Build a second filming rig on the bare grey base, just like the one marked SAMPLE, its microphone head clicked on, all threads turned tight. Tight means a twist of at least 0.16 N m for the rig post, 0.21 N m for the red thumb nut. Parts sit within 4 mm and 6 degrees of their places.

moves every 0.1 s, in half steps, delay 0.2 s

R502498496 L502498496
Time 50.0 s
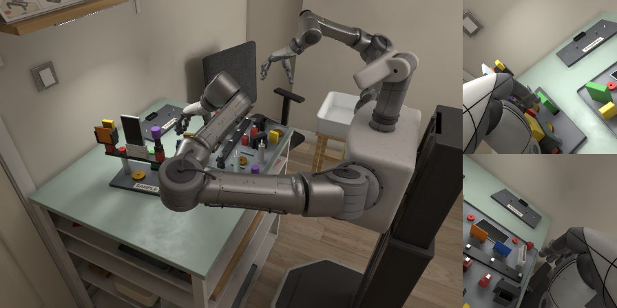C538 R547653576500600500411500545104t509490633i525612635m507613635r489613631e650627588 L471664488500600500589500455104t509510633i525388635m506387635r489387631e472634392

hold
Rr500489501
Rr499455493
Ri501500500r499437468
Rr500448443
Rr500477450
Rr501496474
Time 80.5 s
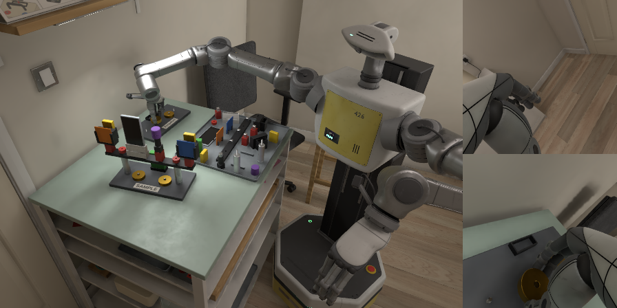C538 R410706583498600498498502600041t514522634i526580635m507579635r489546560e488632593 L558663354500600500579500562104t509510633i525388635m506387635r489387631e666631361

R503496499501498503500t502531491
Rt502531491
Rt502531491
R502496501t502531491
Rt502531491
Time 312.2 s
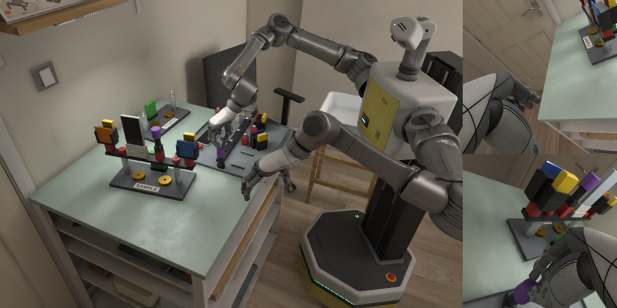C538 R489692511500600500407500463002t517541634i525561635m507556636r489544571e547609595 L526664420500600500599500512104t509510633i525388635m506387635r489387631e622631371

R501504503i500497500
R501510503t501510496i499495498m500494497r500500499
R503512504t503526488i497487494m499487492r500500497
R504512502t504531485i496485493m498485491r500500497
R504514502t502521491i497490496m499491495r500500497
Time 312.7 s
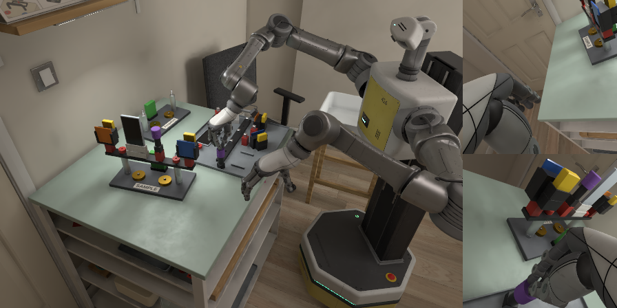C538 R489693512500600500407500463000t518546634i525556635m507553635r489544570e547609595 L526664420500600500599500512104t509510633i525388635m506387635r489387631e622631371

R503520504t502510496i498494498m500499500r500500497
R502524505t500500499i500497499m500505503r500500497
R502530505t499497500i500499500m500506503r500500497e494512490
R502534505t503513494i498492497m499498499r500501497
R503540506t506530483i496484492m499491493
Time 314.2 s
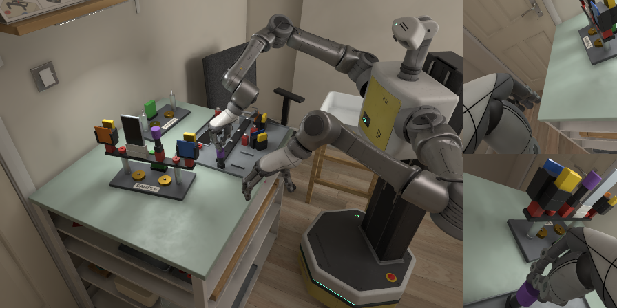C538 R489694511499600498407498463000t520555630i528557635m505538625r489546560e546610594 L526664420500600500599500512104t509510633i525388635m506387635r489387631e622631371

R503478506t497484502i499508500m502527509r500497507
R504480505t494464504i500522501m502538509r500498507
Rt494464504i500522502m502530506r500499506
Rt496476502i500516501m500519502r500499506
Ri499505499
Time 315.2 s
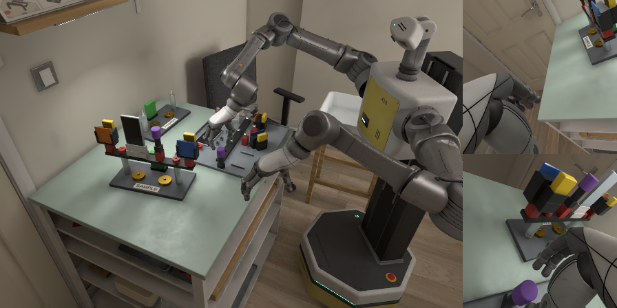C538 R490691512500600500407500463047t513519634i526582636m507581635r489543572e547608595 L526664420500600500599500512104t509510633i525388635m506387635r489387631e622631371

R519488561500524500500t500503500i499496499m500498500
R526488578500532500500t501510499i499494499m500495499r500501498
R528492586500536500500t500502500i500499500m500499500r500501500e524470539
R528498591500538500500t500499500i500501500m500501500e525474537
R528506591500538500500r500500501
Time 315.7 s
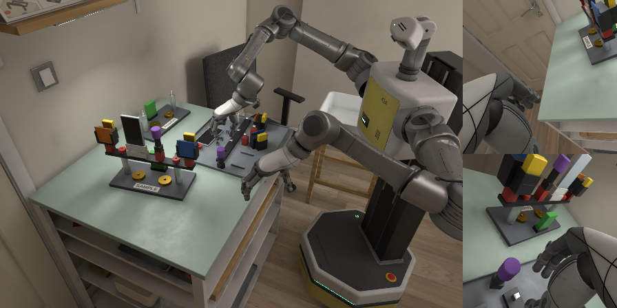C538 R494688528500600500401500486035t515526634i525577635m507577635r489544570e553601604 L526663420500600500599500512104t509510633i525388635m506387635r489387631e622631371

R528518591501538498500
R528534591501538498500
R527548588503536499500
R526558582503534499500
R522560572501530498500
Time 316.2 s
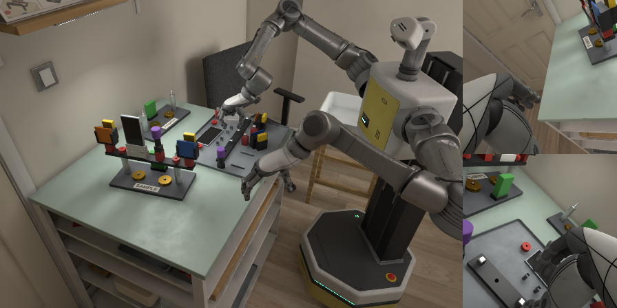C538 R501695551499600499402500520041t514522634i525579635m507579635r489544571e558600615 L526664420500600500599500512104t509510633i525388635m506387635r489387631e622631371

R518552555501522498500e492522507
R513538535503514499500
R507520516502508501500
hold
R502498501
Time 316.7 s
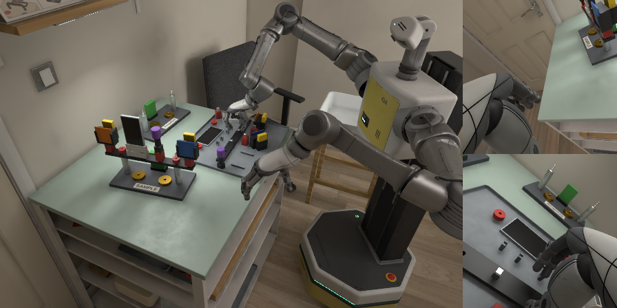C538 R505707563500600500407500538041t514522634i525579635m507579635r489544571e557604618 L526664420500600500599500512104t509510633i525388635m506387635r489387631e622631371

hold
R501502503
R501520503
R502540501
R502546501
R501540503
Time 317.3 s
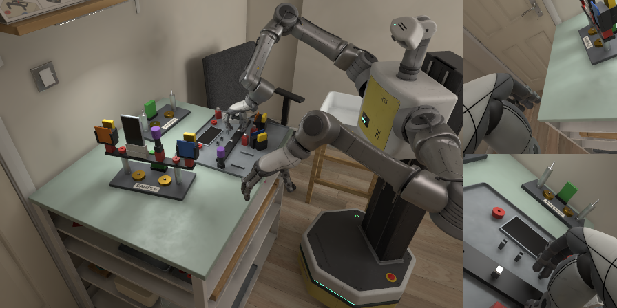C538 R505710563500600500407500537041t514522634i525579635m507579635r489544571e555607617 L526664420500600500599500512104t509510633i525388635m506387635r489387631e622631371

R504524502
hold
hold
Rt500502500i500499500m500498500
Rt501505500i500496500m500495500
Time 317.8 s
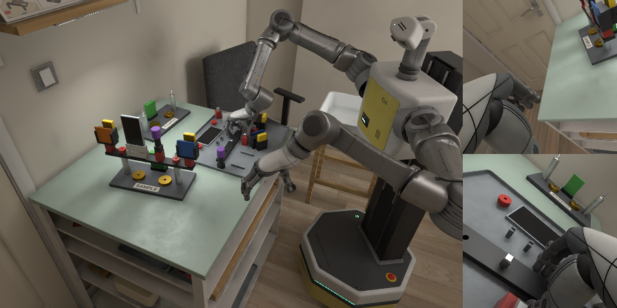C538 R505717563500600500407500537041t514522634i525579635m507580635r489544571e553610616 L526664420500600500599500512104t509510633i525388635m506387635r489387631e622631371

Rt501508500i500492500m500491500
hold
Rt501516496i499493498m499493497r500500498
Rt503533488i498486496m499486494r500500497
R502496501t504539484i498483494m499484492r500500497
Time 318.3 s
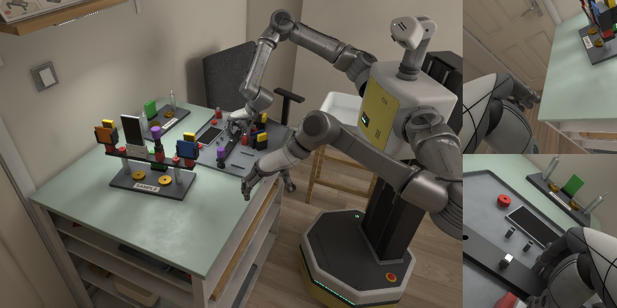C538 R505717563500600500407500537030t515527634i525573635m507573635r489544571e553610616 L526664420500600500599500512104t509510633i525388635m506387635r489387631e622631371

R501482503t503533487i498485495m499486494r500500497
R501466503t503531488i498484495m499485494r500500497
R502460501t503533488i498482495m499483494r500500497
R503462499t503533488r500500497
R502476501t504537484i498479493m499481492r500501497
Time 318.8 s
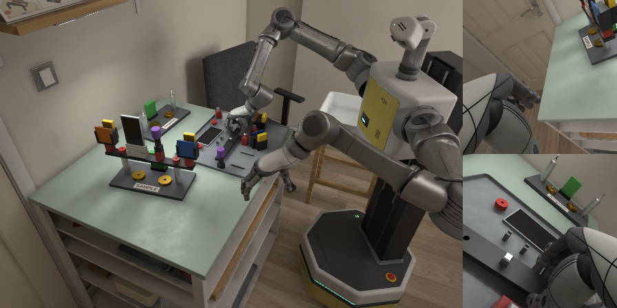C538 R505712564500600500407500537028t515530634i525574635m507574635r489544566e555607618 L526664420500600500599500512104t509510633i525388635m506387635r489387631e622631371

Rt504541481i498477492m499479491r500501497
Rt505543480m499478491r500501497
Rt505543480i497477492
R503494504t505543480m498478490r500501498
R502478517t505543480m497478490
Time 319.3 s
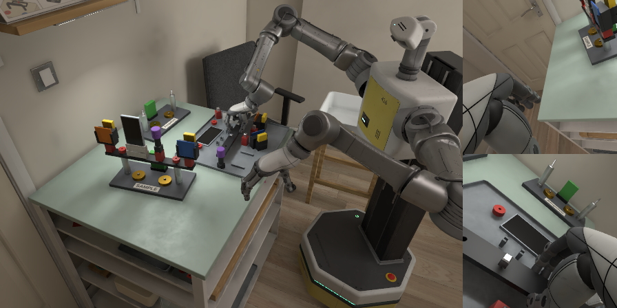C538 R505709564500600500407500537028t515530634i526573635m509574635r489545561e556606618 L525664420500600500599500512104t509510633i525388635m506387635r489387631e622631371

R501462535500502500500t505543480r500501499
R502452563498506499500t505543480e542476548
R500450587498508499500t505543480e554478564
R498454604499510502500t504543480e562488575
R498462611499510502500t504543480e564498574
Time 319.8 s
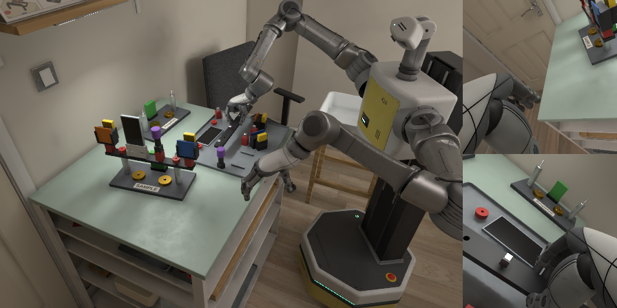C538 R505700576500600499409500541028t515530634i525573635m506573635r489547560e565601629 L526664420500600500599500512104t509510633i525388635m506387635r489387631e622631371

R499472614500510500500t504543480e563506569
R499476614500510500500t504543480e563510564
R498482615500510500500t504543480e560514558
R499488614499510502500t504543480e556516551
R501490615499512502500t504543480
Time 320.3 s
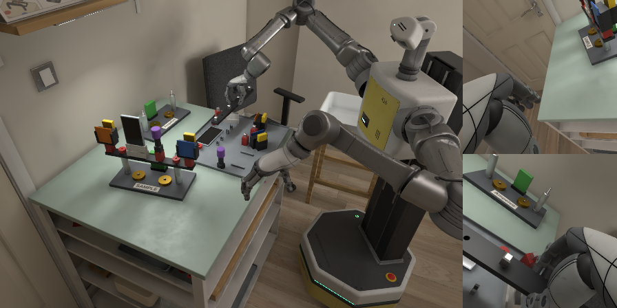C538 R504693609500600499413500550028t515530634i525573635m506573635r489547560e583602648 L526664420500600500599500512104t509510633i525388635m506387635r489387631e622631371

R500494612500512500500t504543480
R500494612500510500500t503543480m500479491e547532539
R500496605499510502500t503543480
R500496582499508502500t503543480
R500496555500506500500t503543480
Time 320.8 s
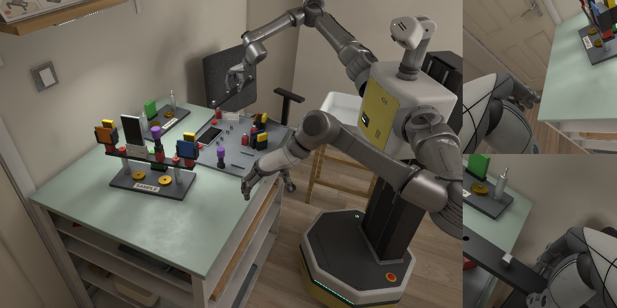C538 R504692638499600497418501558028t515530634i525573635m508573635r489547560e598609660 L526663421500600500599500512104t509510633i525388635m506387635r489387631e622631371

R502496526t503543480
Rt503543480
Rt503543480
Rt503543480
Rt503543480
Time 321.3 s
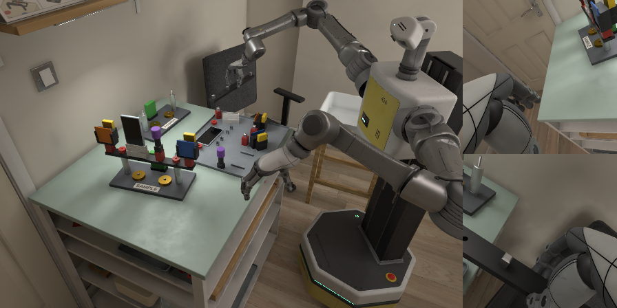C538 R503692643499600497419501559028t515530634i525573635m508573635r489547560e600610661 L526664421500600500599500512104t509510633i525388635m506387635r489387631e622631371

Rt503543480
R502496496t503543480
Rt503543480
R502496496t503543480
Rt503543480
Rt503543480
Rt503543480
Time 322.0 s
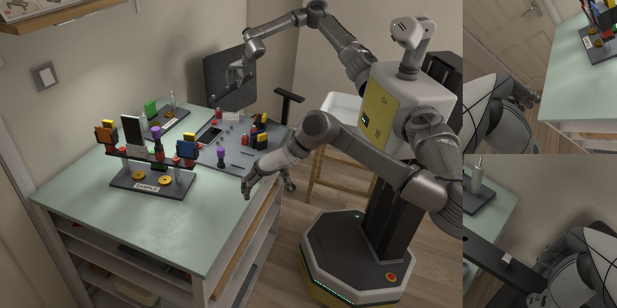C538 R503692643499600497419501559028t515530634i525573635m508573635r489547560e600610661 L526663421500600500599500512104t509510633i525388635m506387635r489387631e622631371

Rt503543480 B502501502
Rt503543480 B510503506
Rt503543480 B520507513
Rt502543480 B531510520
R495498493t502543480 B540513527
Rt502543480 B547516531
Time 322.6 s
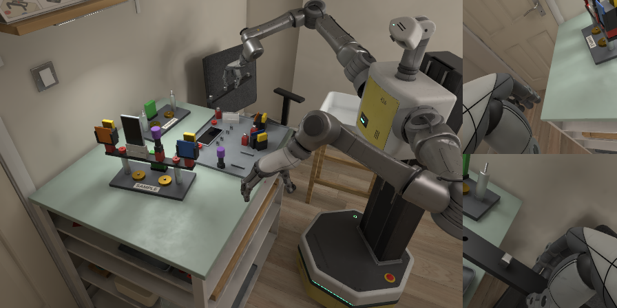C538 R496692636499600497418501557028t515530634i525573635m508573635r489547560e588610655 L524663415500600499599500515104t509510633i525388635m506387635r489387631e620631366

Rt502543480 B551519534
Rt502543480 B553520536
Rt502543480 B554519537
Rt502543480 B552518536
Rt502543480 B548517533
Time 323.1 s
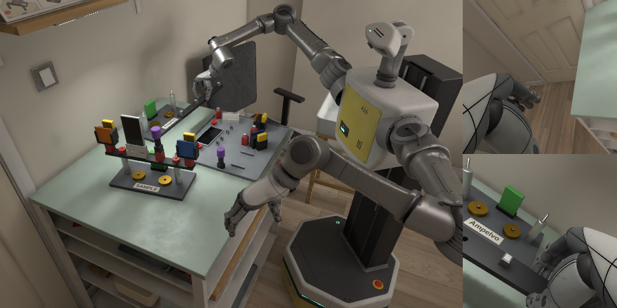C538 R458692601500600497412501547028t515530634i525573635m508573635r489547560e547610631 L513664385500600500596500527104t509510633i525388635m506387635r489387631e615631348

Rt502543480 B543515529
R506494501499500502500t502543480 B535512523
Rt502543480 B525509517
Rt502543480 B514505510
Rt502543480
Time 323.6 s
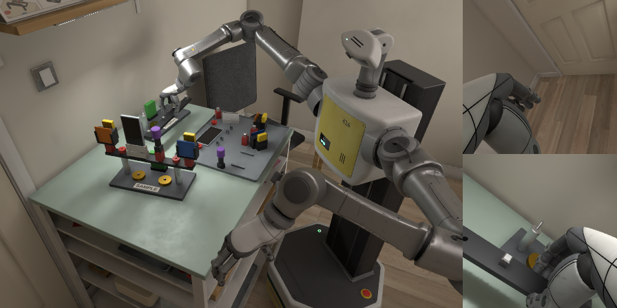C538 R429692567500600497407501537028t515530634i525573635m508573635r489547560e518610609 L507664357500600500593500537104t509510633i525388635m506387635r489387631e613631334

Rt502543480
Rt502543480
Rt502543480
Rt502543480
Rt502543480
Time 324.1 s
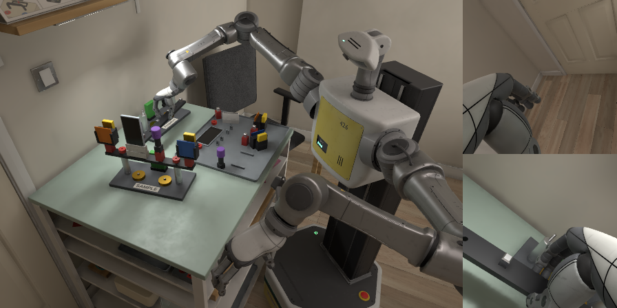C538 R427692564499600497407501536028t515530634i525573635m508573635r489547560e516610607 L507663356500600500593500538104t509510633i525388635m506387635r489387631e613631333

Rt502543480
Rt502543480
Rt502543480
Rt502543480
R500492504t502543480
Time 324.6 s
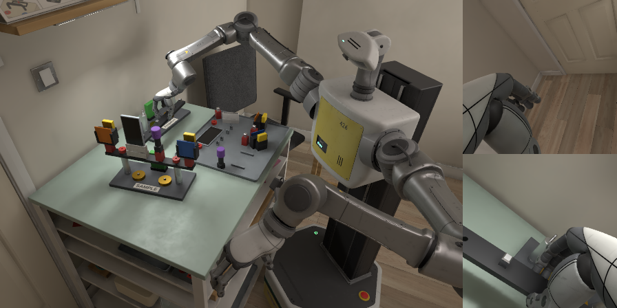C538 R427692563500600497407501536028t515530634i525573635m508573635r489547560e516610607 L507663355500600500593500538104t509510633i525388635m506387635r489387631e613631333

R495482522500502500500t501543480
R489470542500504500500t501543480
R481458563499506502500t501543480i498477492
R476452581499508502500t501543480
R472458592499508502500t501543480
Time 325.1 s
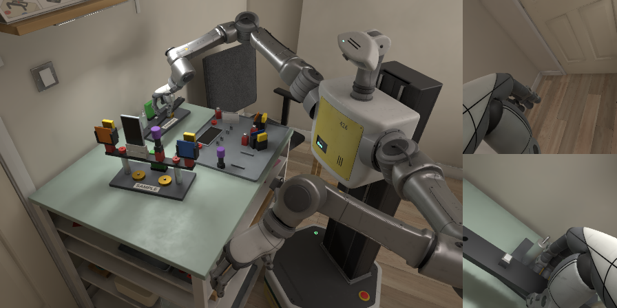C538 R425688570500600497407501538028t515530634i525573635m508573635r489547560e519611610 L507664355500600500593500538104t509510633i525388635m506387635r489387631e613631333

R471470594499508502500t501543480i497478492
R471488591500508500500t501542480m498480492
R474502581500508500500t501542481
R482510558499506502500t501542481
R490510535501504503500t501541481
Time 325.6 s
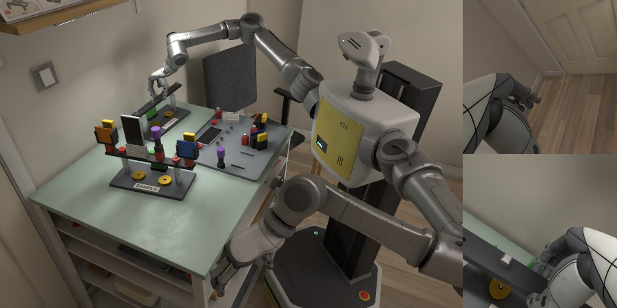C538 R417681594500600496410501544028t515530634i527573635m508574635r489547560e521613612 L507663355500600500593500538104t509510633i525388635m506387635r489387631e613631333

R499504515t501541482i496479493
Rt501540482
Rt501540482
Rt501540482
Rt501541482
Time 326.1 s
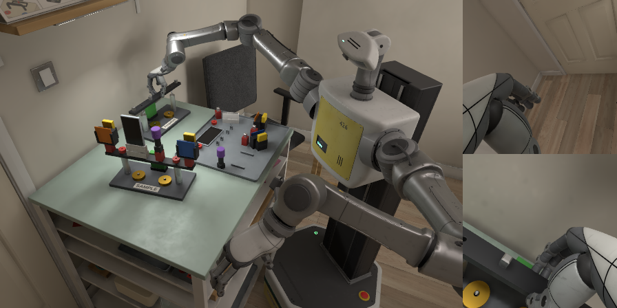C538 R414684600499600496411501547028t515530634i526573635m508573635r489547560e521614612 L507663355500600500593500538104t509510633i525388635m506387635r489387631e613631333

Rt501541481
R504500497t501541481
R506506497500502500500t501541482
R505510498t501541481i498478492
R503510499t501541481
R503506499t501541482
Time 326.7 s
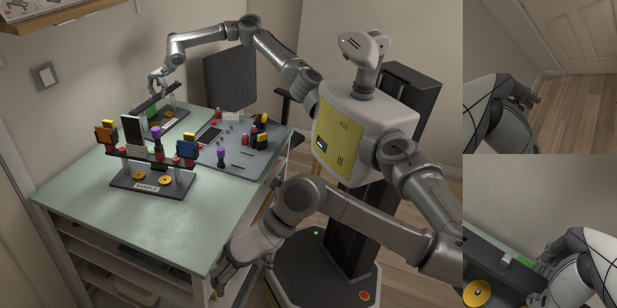C538 R415685600499600496412501547028t515530634i526573635m508573635r489547560e520614612 L507663355500600500593500538104t509510633i525388635m506387635r489387631e613631333

Rt501540482i496479493
Rt501540482m498481492
Rt501540482
R503494499t501540482
R503486499t501541481i497478492m498480492e498490495
R503474499499500502500t501541481
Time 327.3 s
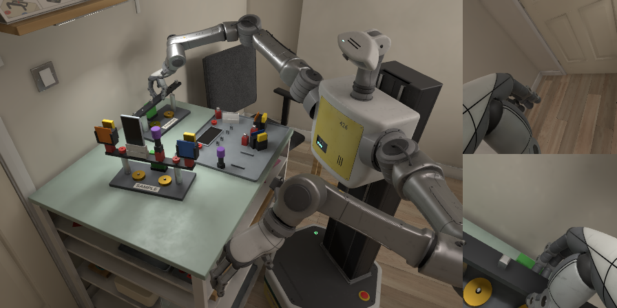C538 R415687600499600496412501547028t515530634i526573635m508574635r489547560e520614612 L507663355500600500593500538104t509510633i525388635m506387635r489387631e613631333

R503474499t501541481
Rt501542481
Rt501542481i498477492
Rt501542481
Rt501541481i497478492
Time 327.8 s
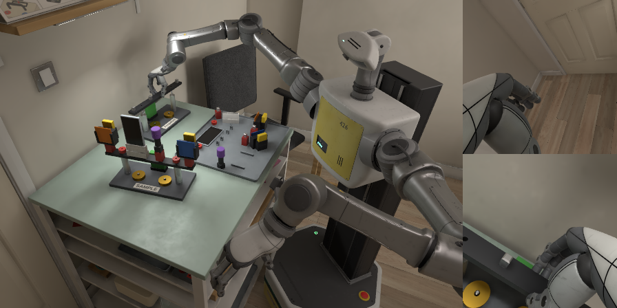C538 R415683600498600496412500547028t515530634i525573635m507573635r489547560e521613612 L507663355500600500593500538104t509510633i525388635m506387635r489387631e613631333

R504500497t501541481
R505506496t501541481
R504512497t501541481
R503512499502498501500t501541481
R503506499t501541481
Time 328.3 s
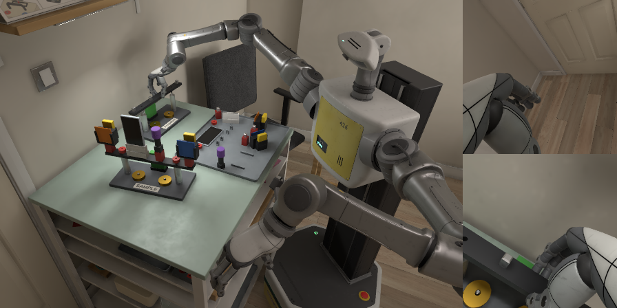C538 R415685600498600496412501547028t515530634i525573635m508574635r489547560e521613612 L507663355500600500593500538104t509510633i525388635m506387635r489387631e613631333

R503498499500500500500t501541481
Rt501542481i498477492
Rt501542481
Rt501541481i497478492
R503504499t501541481
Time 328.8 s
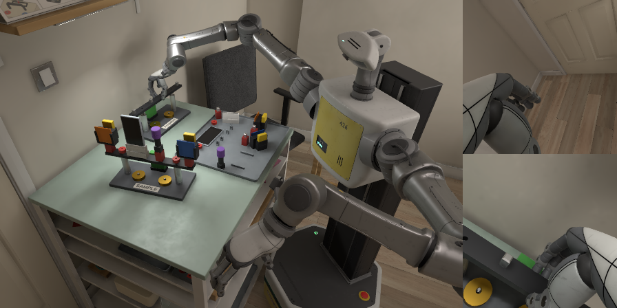C538 R415687600499600496412500547028t515530634i527573635m508573635r489547560e520613612 L507663355500600500593500538104t509510633i525388635m506387635r489387631e613631333

R503514499t500540482m498481492
R503520499t501540482
R503518499t500535486i498481494m499483494
R503510499t499516496i499492498m500493498
Rt500499500i500501500m501500500
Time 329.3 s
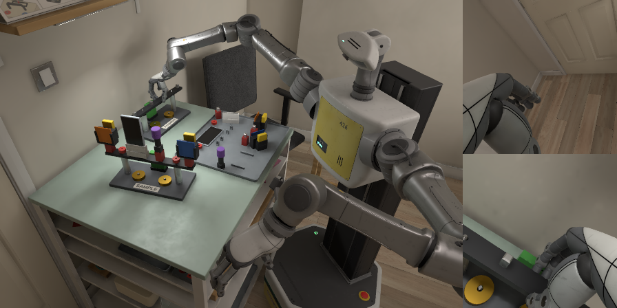C538 R415691600499600496412500547028t515530634i526573635m507574635r489547560e519614611 L507663355500600500593500538104t509510633i525388635m506387635r489387631e613631333

Rm500501500
Ri500501500
R503498499t500501500i500501500m500501500
Rt500499500i500502500m500502500
Rt499494500i500506500m500506500r500499502
Rt498490500i500508500m500508500r500499505
Rt499493500i500506500m499506500r500499507
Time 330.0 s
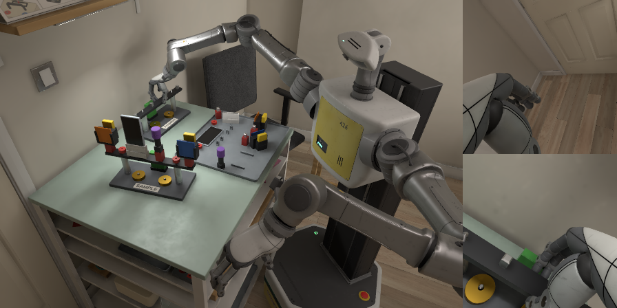C538 R415691600498600496412500547034t515526634i526576635m507577635r489546560e519614611 L507663355500600500593500538104t509510633i525388635m506387635r489387631e613631333

Rt500497500i500501500m499501500r500499506
Rt500501500r500499505
Rm500499500r500498504
Rr500499503
hold
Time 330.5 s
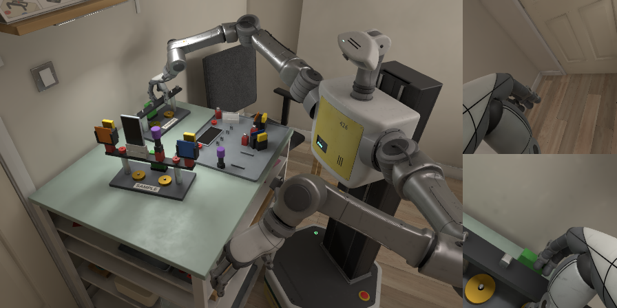C538 R415691600498600496412500547047t513519634i526582635m507582635r489544569e519614611 L507663355500600500593500538104t509510633i525388635m506387635r489387631e613631333

hold
R507478495
R514462487t500502500i500498500m500498500
R529458468t500504500
R543468451t501516497i499492499m500492498r500500498
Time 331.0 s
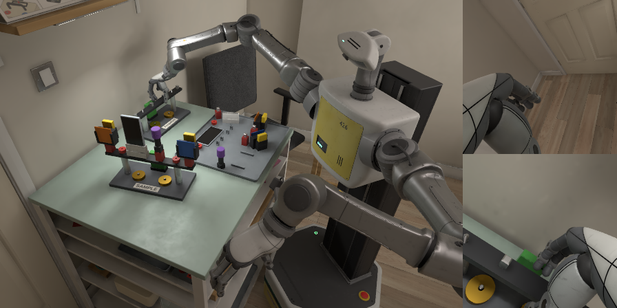C538 R417687598498600496412500547045t514520634i526581635m507581635r489544571e521614612 L507663355500600500593500538104t509510633i525388635m506387635r489387631e613631333

R558484436503500499500t500501500i500499500m500499500r500500501
R569500424r500500501
R571514420501498498500m500502501
R571522420
R570530422502498496500
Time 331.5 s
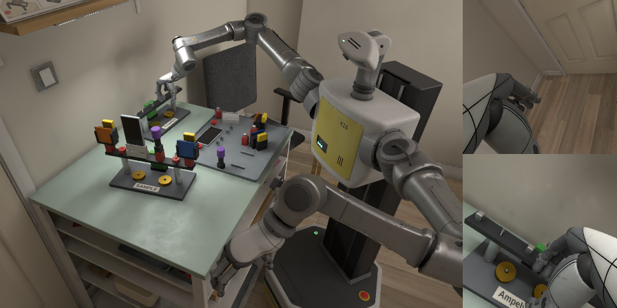C538 R431685582498600498411499546040t514523634i526579635m507579635r489544571e527613616 L507663355500600500593500538104t509510633i525388635m506387635r489387631e613631333

R570534422
R569538424e477490483
R568542426e470486476
R565544426501500498500
R564548428
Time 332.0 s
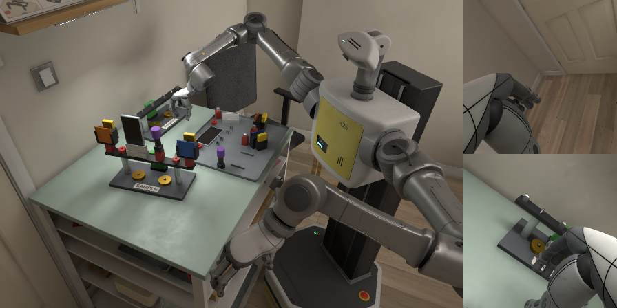C538 R448695562498600499411499546041t514522634i526579635m507579635r489544572e524612614 L507663355500600500593500538104t509510633i525388635m506387635r489387631e613631333

R560548432
R553548440501498498500
R542540457
R529530472e463496464
R514516487
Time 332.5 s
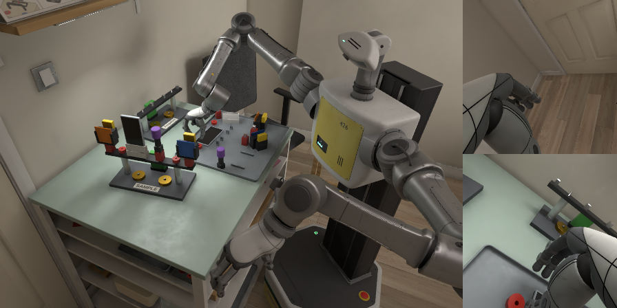C538 R463708545499600500411499545041t514522634i526579635m507579635r489544572e511611603 L507664355500600500593500538104t509510633i525388635m506387635r489387631e613631333

R505504496
hold
hold
hold
hold
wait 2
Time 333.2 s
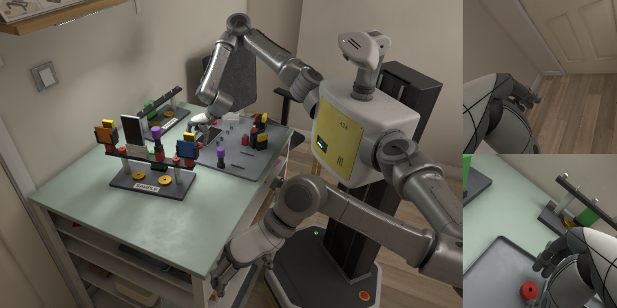C538 R464710543500600500411500545041t514522634i526579635m507579635r489544572e508610601 L507664355500600500593500538104t509510633i525388635m506387635r489387631e613631333

R501498503
hold
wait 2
R503510499
R503522499
R502528501
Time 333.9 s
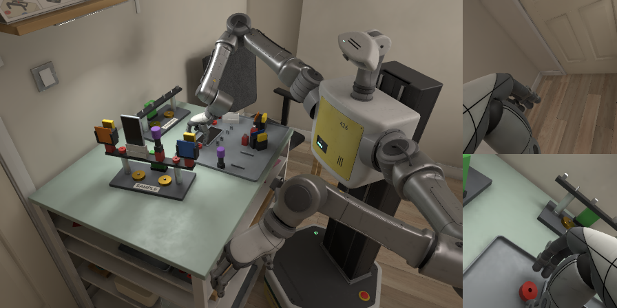C538 R464712543500600500411500545041t514522634i526579635m507579635r489544572e508610600 L507663355500600500593500538104t509510633i525388635m506387635r489387631e613631333

R502524501
R502514501
hold
hold
Rt500503500i500498500m500498500
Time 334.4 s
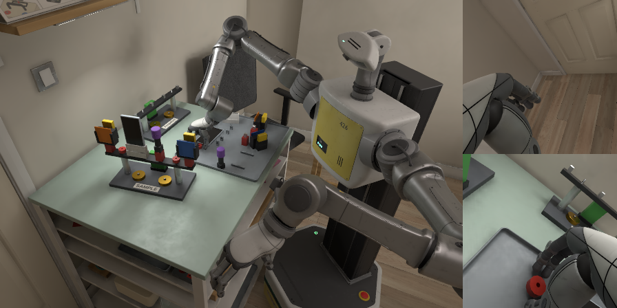C538 R464716544500600500411500545041t514522634i526579635m507579635r489544572e505612598 L507664355500600500593500538104t509510633i525388635m506387635r489387631e613631333

R503498499t501506500i500495500m500495500
Rt501509500i500492500m500492500
Rt502510500i500490500m500490500
R502498501t501506500i500495500m500495500
Rt500499500i500495500m500499500
Rt500504498i499497499m500497498
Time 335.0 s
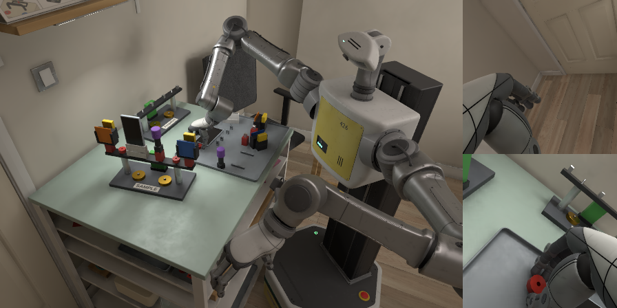C538 R464716543500600500411500545023t515531635i526570636m507570636r489544572e505612598 L507664355500600500593500538104t509510633i525388635m506387635r489387631e613631333

Rt501514496i499493498m500492497r500500497
Rt502522493i499491497m500490496
Rt501517495i499493498m500492497r500500497
R502496501t501516495r500500497
R502482501t501516495r500500497
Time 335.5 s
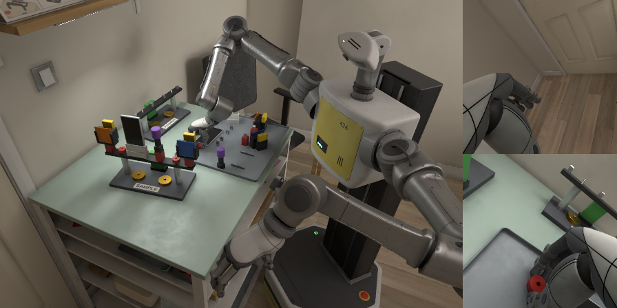C538 R464716543500600500411500545020t516533634i526568635m507569635r489544569e505612598 L507664355500600500593500538104t509510633i525388635m506387635r489387631e613631333

R502466501t501516495r500500497
R502460501t501516495r500501497
R502464501t501516495r500501497
R502480501t501516495r500501497
R502492501t501516495r500501497
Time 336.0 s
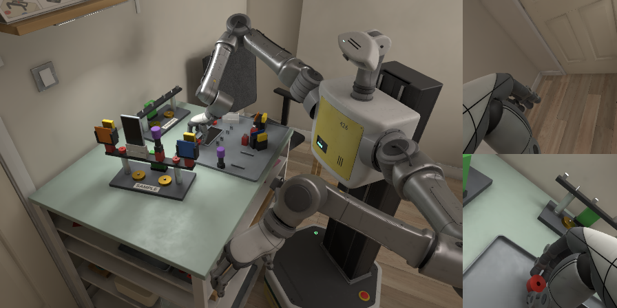C538 R464709544499600500411500545020t516533634i526568635m507569635r489544564e509610601 L507663355500600500593500538104t509510633i525388635m506387635r489387631e613631333

Rt501516495
Rt501516496i499492498r500501499
R499496502t501516496r500501499
R484488507500498500500t501516495
R468478517500494500500t501516495
